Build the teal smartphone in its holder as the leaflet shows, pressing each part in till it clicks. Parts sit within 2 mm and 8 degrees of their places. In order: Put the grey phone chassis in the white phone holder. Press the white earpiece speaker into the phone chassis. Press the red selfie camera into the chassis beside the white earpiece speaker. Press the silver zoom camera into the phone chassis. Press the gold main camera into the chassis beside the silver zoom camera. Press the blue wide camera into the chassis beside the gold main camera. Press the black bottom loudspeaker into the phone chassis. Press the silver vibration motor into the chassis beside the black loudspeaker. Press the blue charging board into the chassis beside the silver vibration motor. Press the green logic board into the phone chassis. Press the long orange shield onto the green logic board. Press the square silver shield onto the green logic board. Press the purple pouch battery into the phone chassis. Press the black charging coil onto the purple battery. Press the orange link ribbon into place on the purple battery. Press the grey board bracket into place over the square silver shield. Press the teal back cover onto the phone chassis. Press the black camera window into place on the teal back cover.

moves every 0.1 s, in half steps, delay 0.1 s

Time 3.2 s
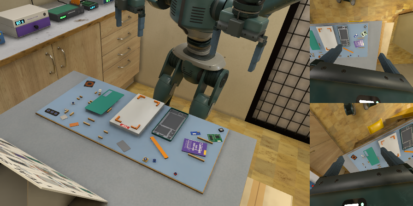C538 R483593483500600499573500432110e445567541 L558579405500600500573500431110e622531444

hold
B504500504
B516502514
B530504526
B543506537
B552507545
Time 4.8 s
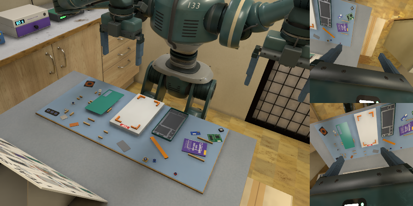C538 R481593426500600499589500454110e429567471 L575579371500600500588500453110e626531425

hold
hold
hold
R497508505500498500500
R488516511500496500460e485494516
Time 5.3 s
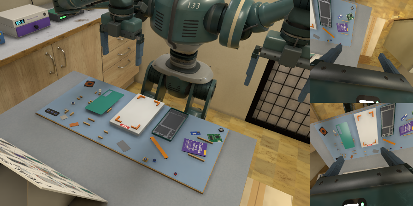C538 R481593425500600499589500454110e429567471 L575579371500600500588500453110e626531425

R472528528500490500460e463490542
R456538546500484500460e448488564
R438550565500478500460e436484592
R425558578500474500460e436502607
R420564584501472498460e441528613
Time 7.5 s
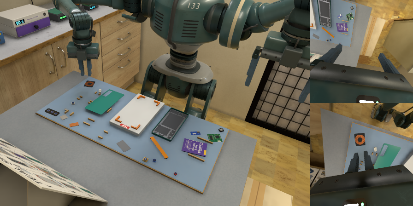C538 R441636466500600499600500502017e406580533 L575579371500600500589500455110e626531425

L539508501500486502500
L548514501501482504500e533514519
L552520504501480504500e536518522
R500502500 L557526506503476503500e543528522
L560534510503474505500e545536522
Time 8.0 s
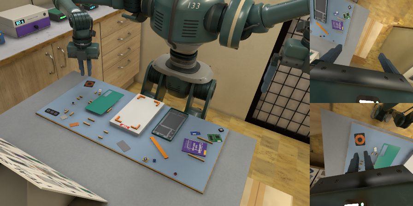C538 R441636466500600499600500502017e406580533 L588583371497600501595503470110e634535429

L557544513506474509500e547544523
L547554517509476510500e544552520
L536564520511476510500
L524572521511478510500
L506578525513482511500
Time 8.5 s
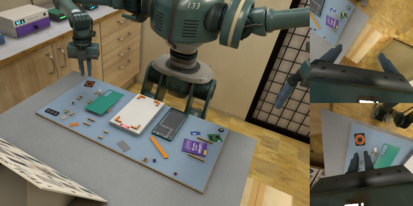C538 R441636466500600499600500502017e406580533 L601598375487599506599513494110e646549435

L486580528515486513500e522584499
L465580527515490511500e511592487
L445578528515494511500e501588477
L427572530513500509500e489584472
L409562531511506510500e476580463
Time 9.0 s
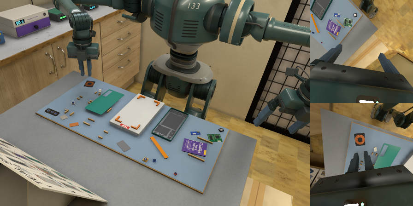C538 R441636466500600499600500502017e406580533 L592620383475595518597524507110e651572433

L397552534510510508500e464570455
L389540536507514504500e452560448
L386528538504518501500e443550444
L387518542500520500500e437536444
L391510543496522499500e433522444
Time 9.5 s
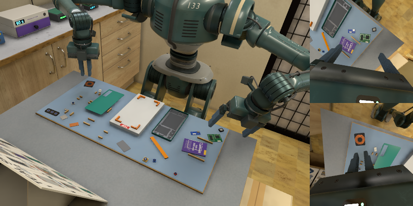C538 R441636466500600499600500502017e406580533 L563631393475593528596527496110e640591421

L398502546491522496500e429510445
L408496545488522495500e427500448
L420494544486522493500e431488453
L432494542484522492500e432484459
L444494539484520492500e434476465
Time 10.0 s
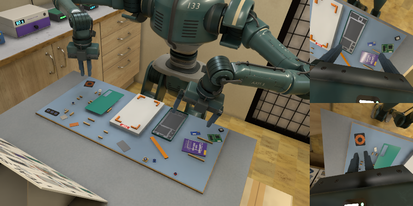C538 R441636466500600500600500502017e406580533 L538632405486597522594520473110e620593406

L455494534484518492500e443470471
L464494528484516492500e449468476
L471494524484514494500e450468481
L478496520484512494500e457472486
L485496514486508495500e469476491
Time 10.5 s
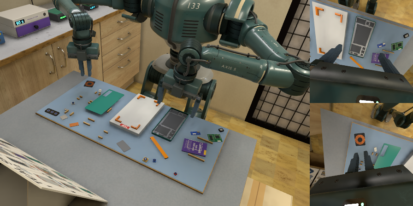C538 R441636466500600499600500502017e406580533 L527630413496600507590507456110e604585398

Re501500498 L490496509491506496500e474478494
L493498506493506498500
L495500505496504499500
hold
hold
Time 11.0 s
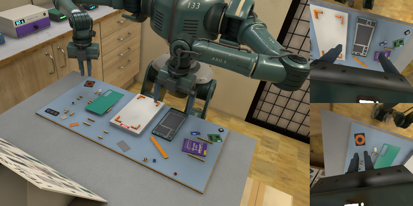C538 R441636466500600500600500502017e406580533 L525630415499600500587500452110e597580396

hold
L502516500
L502534500500498498474
L502550500
L500558500
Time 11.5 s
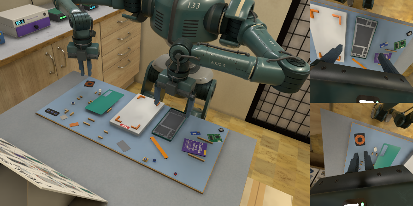C538 R441636466500600499600500502017e406580533 L525635415500600500588500452103e597582396

L500552502
L500538502
L500522500
hold
hold
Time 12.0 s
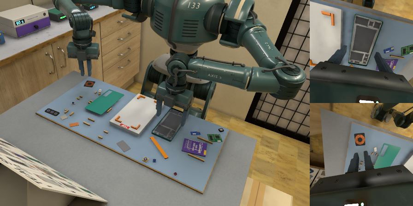C538 R441636466500600499600500502017e406580533 L525645415500600500588499452084e597588397

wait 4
L500500502
L503500503
L504502507
L506506507502500500500
L503510505
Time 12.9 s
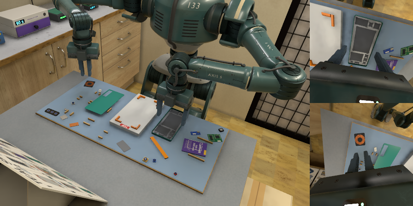C538 R441636466500600499600500502017e406580533 L525645416500600499588500453084e598588397

L503512503e502498500
L501514504
L500516502
L500516500
L500514500
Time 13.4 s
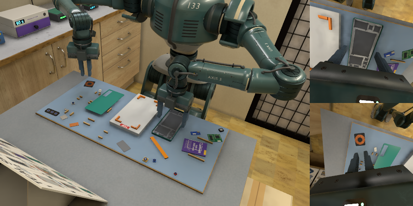C538 R441636466500600499600500502017e406580533 L526649417500600500588500452084e598589397

L500510500
L500506500
hold
hold
L500500500500500500483
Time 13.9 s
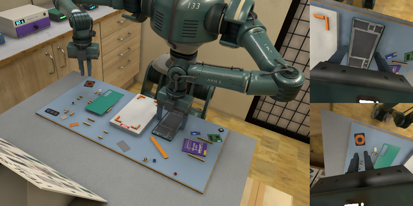C538 R441636466500600499600500502017e406580533 L526651417500600500588500452084e598590397

hold
hold
hold
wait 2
L500494500
L500488500
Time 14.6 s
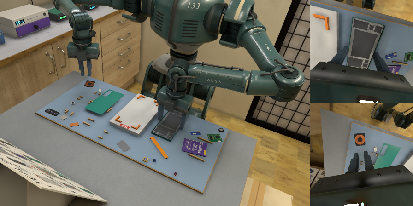C538 R441636466500600499600500502017e406580533 L526651417500600500588500452075e598590397

L500478500
L498472500
L487472505
L469474510
L447482519500498500500
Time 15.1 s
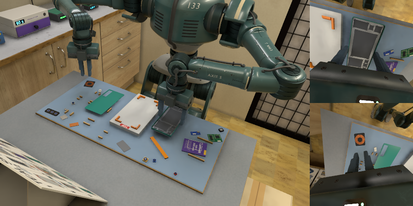C538 R441636466500600499600500502017e406580533 L525645417500600500588500452075e597588397

L428492526
L416496529
L413498530e405500507
L424500527e420496509
L442502523500498502500
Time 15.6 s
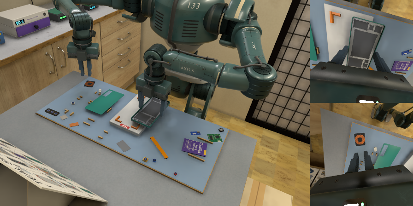C538 R441636466500600499600500502017e406580533 L505643424501600500588499453075e575588397

L464504513
L481506507
L492508502
L500506500
L502504500
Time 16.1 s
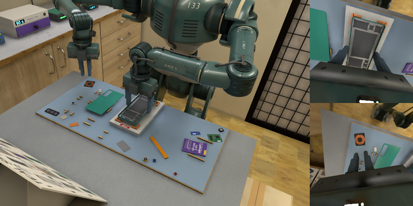C538 R441636466500600499600500502017e406580533 L496644427500600501589500454075e565589399

hold
hold
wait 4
L500502500498500499500
L500506500
L500508500
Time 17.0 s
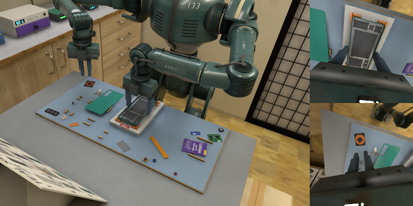C538 R441636466500600499600500502017e406580533 L496645427500600500589500454075e565589399

L500508500
L500506500
L500504502
L500504500
L500502500
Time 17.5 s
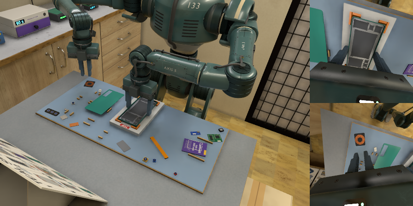C538 R441636466500600499600500502017e406580533 L496647427501600499589499454075e565590399

L500502500
hold
hold
L500502500498500499514
L500500500498500499506
hold
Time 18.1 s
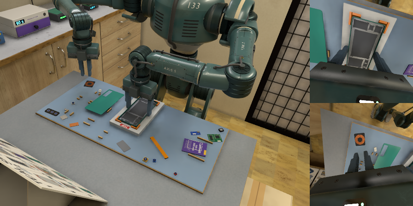C538 R441636466500600499600500502017e406580533 L496647427501600499589499454081e565590399

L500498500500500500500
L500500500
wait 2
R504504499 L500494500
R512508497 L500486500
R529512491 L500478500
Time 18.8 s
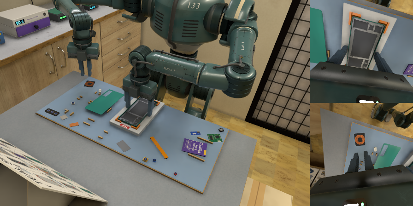C538 R442636466500600499600500502017e406580533 L496647427501600499589499454081e565590399

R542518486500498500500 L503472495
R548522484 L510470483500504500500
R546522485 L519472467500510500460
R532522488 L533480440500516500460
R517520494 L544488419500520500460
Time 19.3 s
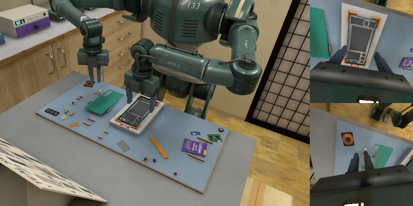C538 R452641463500600499600500503017e406583522 L498640423501600499587499451081e568586397

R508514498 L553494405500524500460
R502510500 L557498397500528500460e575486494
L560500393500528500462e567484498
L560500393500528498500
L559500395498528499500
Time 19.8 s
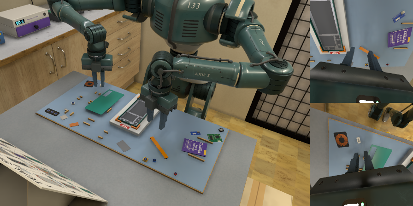C538 R454645462500600499600500503017e406585520 L513638397501600500573499432036e587583395

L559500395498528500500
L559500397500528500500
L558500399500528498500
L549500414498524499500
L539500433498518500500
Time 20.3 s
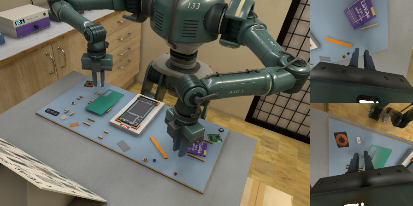C538 R454645462500600499600500503017e406585520 L529638369501600500553500415016e598582396

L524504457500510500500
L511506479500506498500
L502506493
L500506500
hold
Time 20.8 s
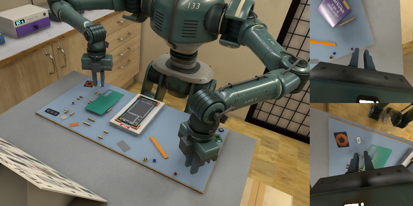C538 R454645462500600499600500503017e406585520 L535639358501600500544499410016e599583397

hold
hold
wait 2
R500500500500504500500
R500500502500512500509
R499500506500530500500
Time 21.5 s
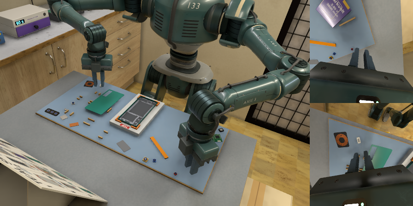C538 R454645462500600499600500502017e406585520 L535639358501600499544499410016e599583397

R500500510500550500500
R502500516500570500500
R502500518500584500500e498496517
R502500518500592500500
R502500518500594500500
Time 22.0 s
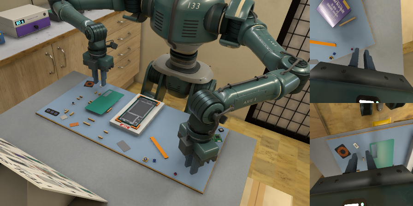C538 R455645465500600499587499451026e406586523 L535639358501600499544499410016e599583397

R502502518500594500500
R502500518500590500500
R502504516500578500500
R503508514500562500500
R502510508500538500500
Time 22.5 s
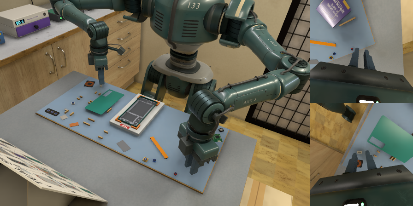C538 R455645470500600499521499402026e406587527 L535639358501600499544499410016e599583397

R501514504500518500500
R500514502
R498510500500502500500
hold
hold
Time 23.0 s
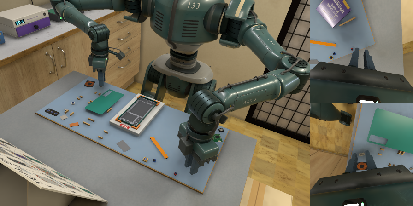C538 R455648471500600498501498400026e406588529 L535639358501600499544499410016e599583397

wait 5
R502502500
R502506500
R502508500
R500510498
R500510498
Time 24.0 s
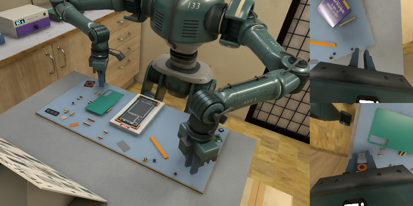C538 R456649471500600499501499400026e407588528 L535639358501600499544499410016e599583397

R500506500
hold
hold
R500502500500500500488
hold
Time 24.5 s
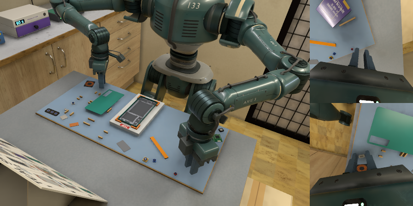C538 R456651471500600499501499400026e407589528 L535639358501600499544499410016e599583397

R500500500
hold
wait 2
R500494500
R500486500
R503478495500498500500
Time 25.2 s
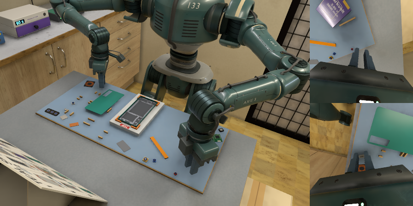C538 R456650471500600499501499400018e407589528 L535639358501600499544499410016e599583397

R507472486500494500500e499486478
R519470467500484500500
R528474446500472500500
R540482426502460500500
R548490412500454500500
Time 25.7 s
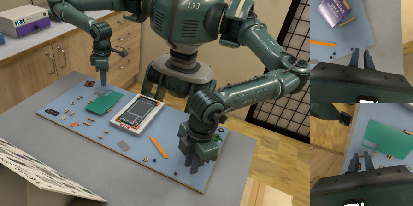C538 R459643464500600499514499401018e407587518 L535639358501600499544499410016e599583397

R553496405498450500500
R552498403498448500500
R552500403498448500500
R552500401498448500500
R550500403498450500500
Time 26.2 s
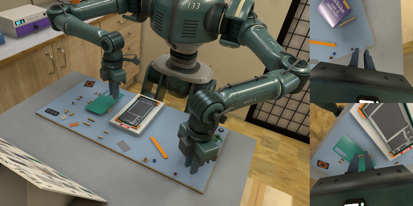C538 R474642438500600499558499418018e417589488 L535639358501600499544499410016e599583397

R549500408498450500500
R542502420498458500500
R532502437498466500500
R519504460498478500500
R507506480500490500500
